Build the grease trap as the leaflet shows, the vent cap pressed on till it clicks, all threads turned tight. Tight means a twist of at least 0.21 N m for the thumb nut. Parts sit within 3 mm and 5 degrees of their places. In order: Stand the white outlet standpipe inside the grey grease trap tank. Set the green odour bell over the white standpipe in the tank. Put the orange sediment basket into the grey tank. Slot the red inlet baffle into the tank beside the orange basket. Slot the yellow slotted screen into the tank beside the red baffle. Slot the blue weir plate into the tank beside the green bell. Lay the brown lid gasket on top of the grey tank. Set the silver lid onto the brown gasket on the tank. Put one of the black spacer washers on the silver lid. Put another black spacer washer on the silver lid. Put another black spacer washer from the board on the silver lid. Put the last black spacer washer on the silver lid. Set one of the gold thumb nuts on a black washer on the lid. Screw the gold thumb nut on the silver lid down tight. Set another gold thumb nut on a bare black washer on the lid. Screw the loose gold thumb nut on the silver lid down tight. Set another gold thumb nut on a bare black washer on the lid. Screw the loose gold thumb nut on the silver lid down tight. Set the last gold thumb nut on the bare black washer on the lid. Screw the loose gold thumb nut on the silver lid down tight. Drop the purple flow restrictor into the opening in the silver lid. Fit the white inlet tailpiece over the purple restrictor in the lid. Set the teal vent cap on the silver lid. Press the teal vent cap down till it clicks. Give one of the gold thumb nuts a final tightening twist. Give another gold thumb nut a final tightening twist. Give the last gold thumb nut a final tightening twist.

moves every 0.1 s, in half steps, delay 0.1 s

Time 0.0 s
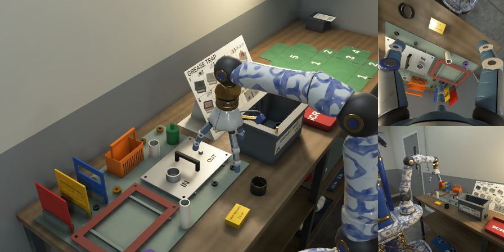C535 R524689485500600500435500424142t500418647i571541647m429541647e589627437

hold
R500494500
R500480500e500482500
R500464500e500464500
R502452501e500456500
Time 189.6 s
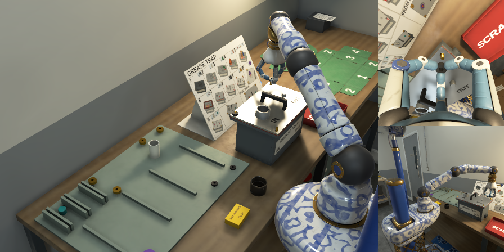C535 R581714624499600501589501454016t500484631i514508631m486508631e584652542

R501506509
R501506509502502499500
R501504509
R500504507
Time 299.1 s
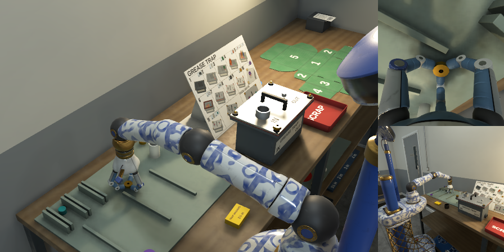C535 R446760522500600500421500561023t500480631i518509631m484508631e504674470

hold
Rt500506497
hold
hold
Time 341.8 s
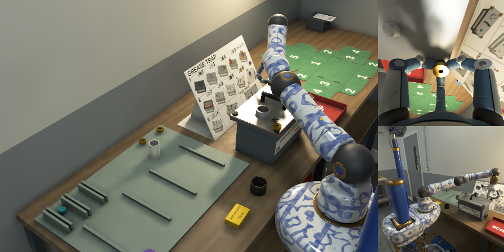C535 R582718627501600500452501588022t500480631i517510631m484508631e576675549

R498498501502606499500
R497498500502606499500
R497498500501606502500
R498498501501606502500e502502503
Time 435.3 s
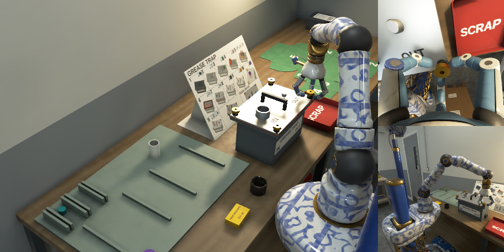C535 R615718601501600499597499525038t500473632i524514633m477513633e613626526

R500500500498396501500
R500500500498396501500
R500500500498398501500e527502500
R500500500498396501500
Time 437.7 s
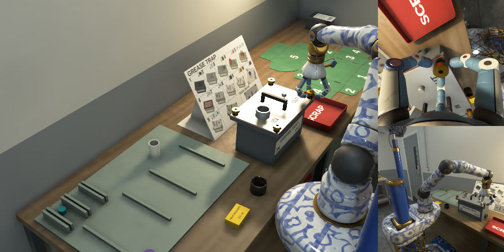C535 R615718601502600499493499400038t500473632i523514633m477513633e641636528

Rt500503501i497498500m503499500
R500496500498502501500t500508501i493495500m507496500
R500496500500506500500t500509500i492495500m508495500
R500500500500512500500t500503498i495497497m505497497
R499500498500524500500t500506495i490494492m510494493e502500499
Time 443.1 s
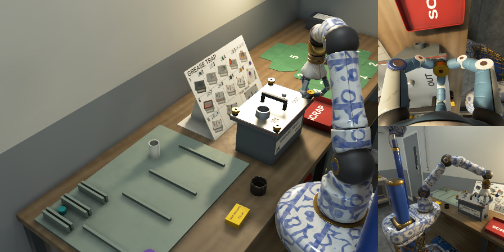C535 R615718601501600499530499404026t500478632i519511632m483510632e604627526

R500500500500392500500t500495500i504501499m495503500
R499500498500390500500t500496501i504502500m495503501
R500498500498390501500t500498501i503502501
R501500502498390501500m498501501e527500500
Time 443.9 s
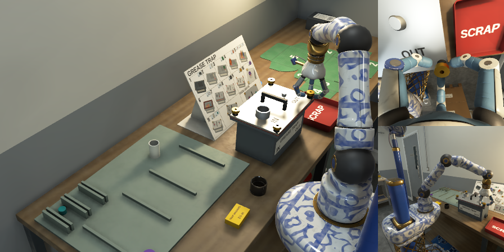C535 R615718601501600499595499531037t500473632i524513632m477513632e613626526

R500500500500390500500
R500500500500388500500e529502499
R500498500498390501500
R502498499498388501500
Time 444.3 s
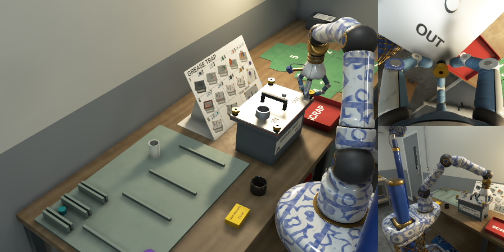C535 R615718601502600499541500591038t500473632i524513632m477513632e618627526

R499500498498388501500
R499502498498390501500
R501500502498390501500
R500500500498388501500
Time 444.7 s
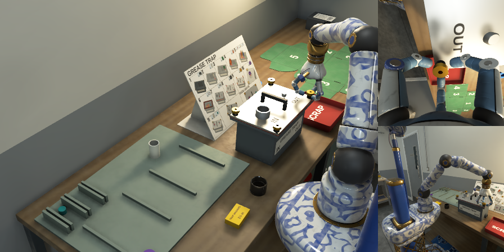C535 R615718601501600499460501592038t500473632i524513632m477513632e623627526

R500500500498390501500e528510502
R500500500498390501500
R500500500498390501500
R499498498500390500500
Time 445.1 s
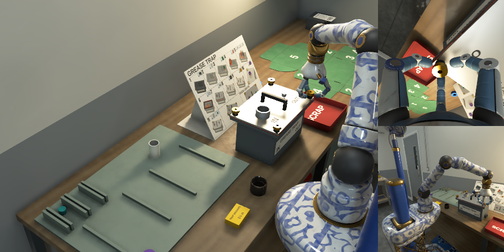C535 R615718601501600499405501532038t500473632i524513632m477513632e629629526

R500500500500388500500e531512503
R500500500498388501500
R500500500498390501500
R500500500498390501500
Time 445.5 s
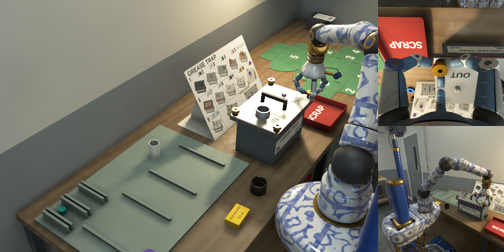C535 R615718601501600499413500452038t500473632i524514632m477513632e635632527

R500500500498390501500
R500500500498396501500
R500500500501436502500
R500500500500476500500
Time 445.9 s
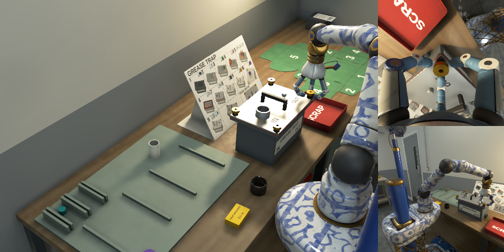C535 R615718601501600498475499403038t500473632i524514632m477513632e640635528

hold
hold
R500498500t500503500i498499500m502499500
R500498500501504502500t500509500i493496500m507496500
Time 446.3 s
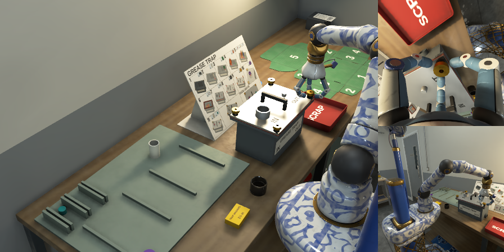C535 R615718601501600498485499401038t500473632i524514632m477513632e640635528

R500498500501508502500t500511500i490494500m510494500
R502498499500512500500t500500499i498499499m502499499
R499500498500522500500t500504496i493496494m506497495e500500500
R499500498500538500500t500510492i486492488m512493489
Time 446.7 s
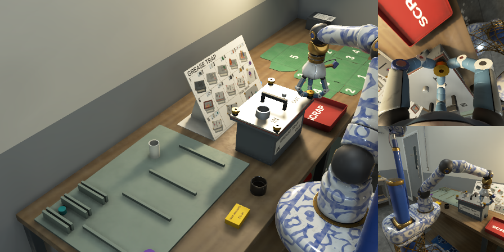C535 R615718601501600499480499402026t500479633i519511634m483510633e640635527

R499498498502568499500t500512492i483491487m515491488
R499498498500594497500t500509495i486493491m512493492
R497496500502606499500t500507496i489496493m509494494
R497496500500608500500t500509495i487495492m510493493
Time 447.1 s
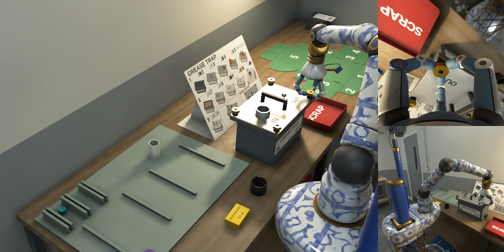C535 R615718601501600499437500423022t500480631i518508631m484509630e637633527

R499496498500610500500t500510494i485494490m512492491e476490497
R499498498502610499500t500511493m513492490
R499496498502608499500
R497496500500610500500
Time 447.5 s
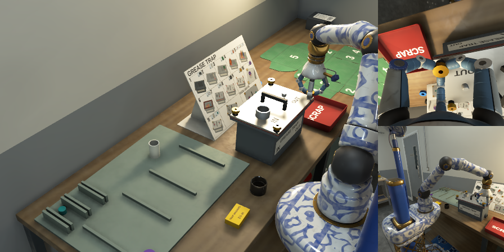C535 R615718601501600499400501493022t500480631i517509631m484509630e631630526

R497496500500610500500
R499496498502608499500e480492499
R499496498500608497500
R499496498502610499500
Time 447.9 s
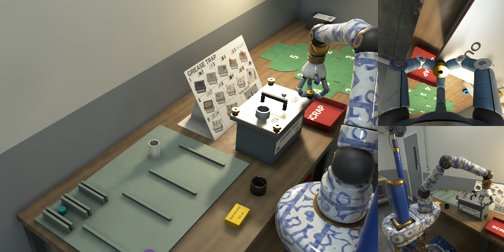C535 R615718601501600499427501568022t500480631i517509631m483509630e626628526

R497496500502608499500
R497496500500608500500
R497496500500610500500
R499496498502608499500
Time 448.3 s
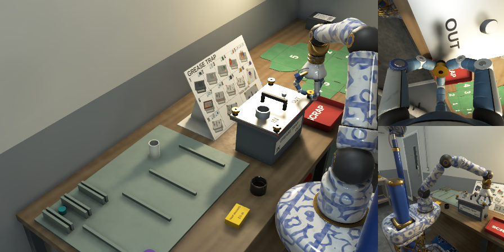C535 R615718601501600499500501600022t500481631i517509631m483509630e621627526

R499496498502610499500e482496498
R497496500502610499500
R497496500502610499500
R499496498500608497500
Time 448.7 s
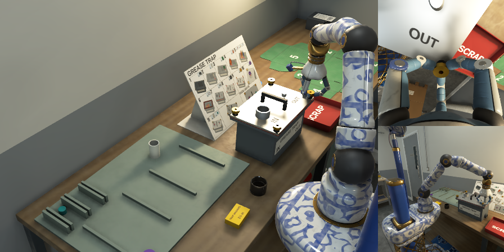C535 R615718601501600499573500568022t500481631i517509631m483510630e616627526

R499496498500608497500
R499496498502608499500
R499496498502608499500e484500499
R499498498502610499500i485493490m513490491
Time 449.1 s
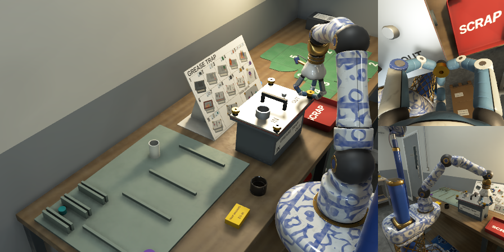C535 R615718601501600499600499494022t500481630i517510631m483510630e611626526

R499498498502610499500
R499496498500608500500
R499496498500608500500
R499498498500600497500
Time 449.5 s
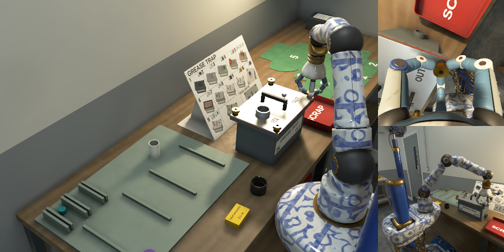C535 R615718601501600499563499423022t500481631i517510631m483509631e607627526

R499498498500564497500
R499496498500524500500
hold
hold
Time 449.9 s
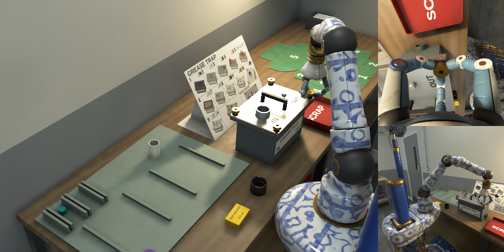C535 R615718601501600499519499402022t500481631i517510631m483509631e603627526

Rt500505497i492496495m507495496
R497498500500494500500t500500499i499500500m501500500
R497498500500486500500t500499500i501500500m499500500
R499498498500474500500t500499500i501500500m499501500
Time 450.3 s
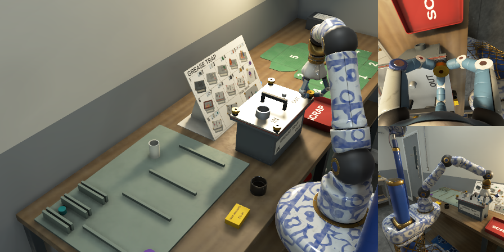C535 R615718601501600499522499402025t500480631i518510632m483510631e603627526

R499500498499442498500t500498499i501500499m498501499
R499500498499410498500t500498499i501501499e523496498
R500500500498392501500t500495501i504502500m496502501
R503498500500392503500i504502500m496502501
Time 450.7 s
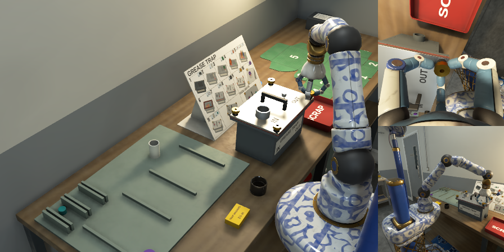C535 R615718601502600499567498425030t500477631i520512632m481511631e606627526

R500500500500392500500i504502501
R499500498500392500500i501501501m498502501
R500498500498392501500m499501501
R501498502498392501500
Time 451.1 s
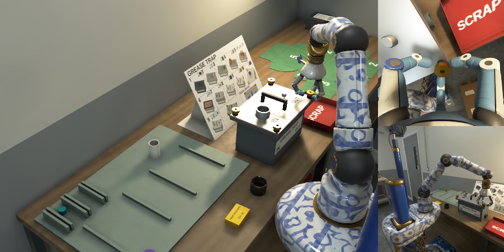C535 R615718601502600499600498497038t500473632i524514632m477513632e611626525

R500500500498392501500
R499500498498392501500e527502500
R500500500498394501500
R501500502498392501500
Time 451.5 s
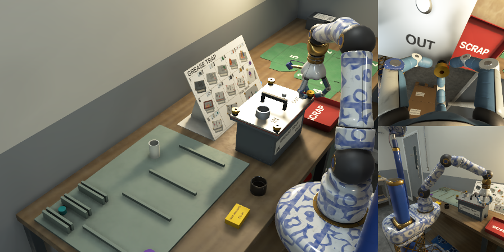C535 R615718601501600499571500571038t500473632i524514633m477513633e615626525

R500500500498392501500
R500500500498392501500
R500500500498390501500
R500500500498392501500e529504499
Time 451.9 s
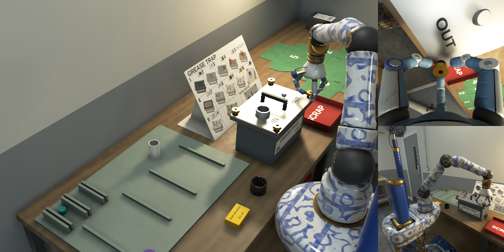C535 R615718601501600499497501600038t500473632i524514633m477513633e620627526

R499500498498392501500
R500498500498392501500
R500498500498392501500
R500500500498392501500
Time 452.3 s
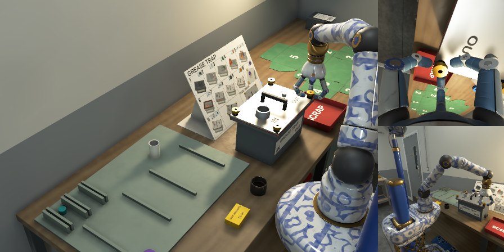C535 R615718601501600499425502566038t500473632i524514633m477513633e625628526

R500500500498392501500
R500500500498392501500e530510501
R499500498500392503500
R500500500500392503500
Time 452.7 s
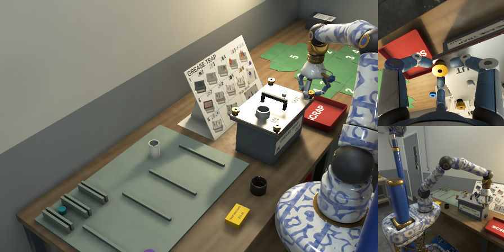C535 R615718601501600498400501491038t500473632i524514633m477513633e631630527

R500500500500392500500
R500500500500392500500
R500500500498392501500e529518504
R500500500498400501500
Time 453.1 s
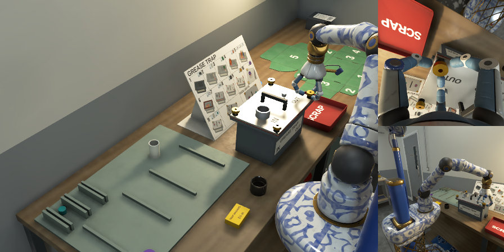C535 R615718601501600499438500422038t500473632i524514633m477513633e636632527

R500500500500436500500
hold
hold
R502500499500500500500
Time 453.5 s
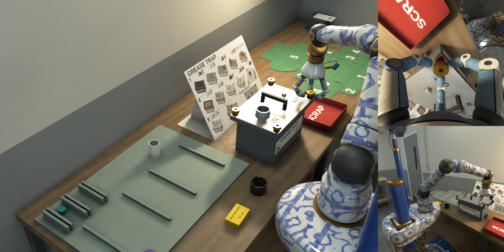C535 R614718601501600499472499404038t500473632i524514633m477513633e640635528

hold
hold
R500498500500502500500t500503500i498498500m502499500
R501498502500504500500t500509500i493496500m507496500
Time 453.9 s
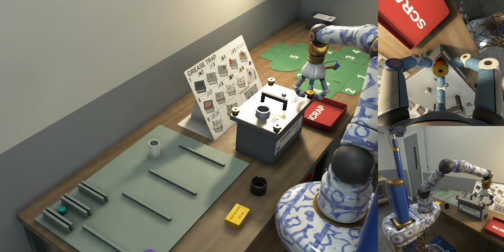C535 R615718601501600499472499404038t500473632i523514633m477513633e640635527

R501498502500506500500t500512500i490494500m510494500
R500500500500510500500t500502499i496498498m504498498
R499500498500522500500t500504496i491495493m509495493
R499500498500538500500t500510492i485491487m515491487
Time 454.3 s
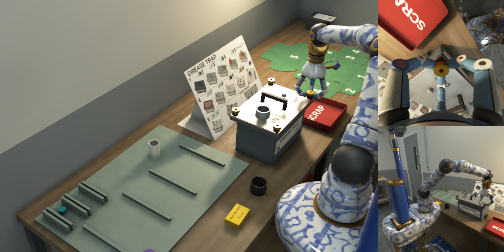C535 R615718601501600499466499406025t500479633i518510633m483510633e639635527

R500500500500568500500t500508495i489494492m511494492
R500498500502594499500t500506496i490495493m509495494
R499496498502604499500t500507496i489495493m509495494e479486495
R499498498502606499500t500509495i487493491m511494492
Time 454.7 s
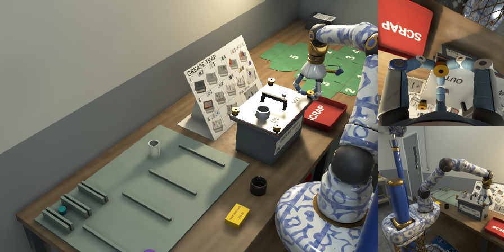C535 R615718601501600499421500439023t500480631i517509631m484509631e636633527

R499498498502606499500t500510494i486493490m513493491
R499496498500606500500t500511493i485492489m514493490
R499496498500606500500
R499496498502606499500i486492490
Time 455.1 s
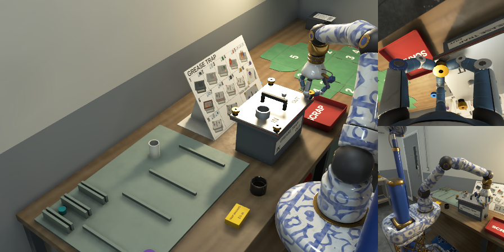C535 R615718601501600498401501513022t500480631i517509631m484508631e631630526

R499496498502606499500
R499496498502606499500e482494498
R499496498502606499500
R499496498502606499500
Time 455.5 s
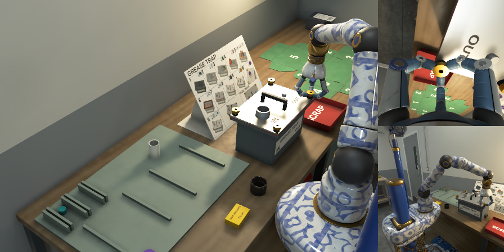C535 R615718601501600499440502580022t500480631i517509631m484509631e626628526

R497496500500606500500
R497496500500608500500
R497496500502606499500
R497496500502606499500
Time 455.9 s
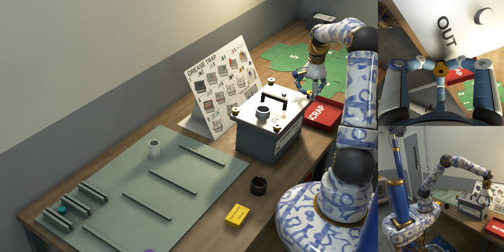C535 R615718601501600498516501599022t500480631i517509631m484509631e620627526

R497498500502606499500
R497498500502608499500e483498500
R498496501500608497500
R498496501500606500500
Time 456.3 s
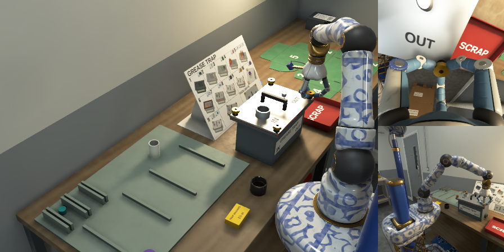C535 R615718601501600499582500557022t500481630i517510631m484509631e616626526

R498496501502606499500
R498496501502606499500
R498498501502606499500
R498498501502606499500
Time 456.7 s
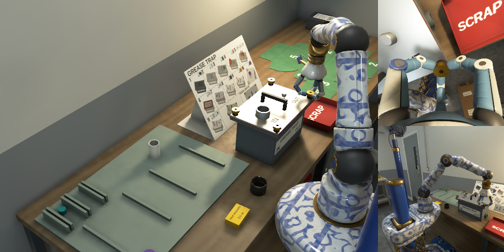C535 R615718601501600499598499481022t500481630i517510631m484509631e611626526

R500496500499608498500i486490490m514492490e482502503
R500496500499606498500
R501498502502606499500
R500498500502600499500
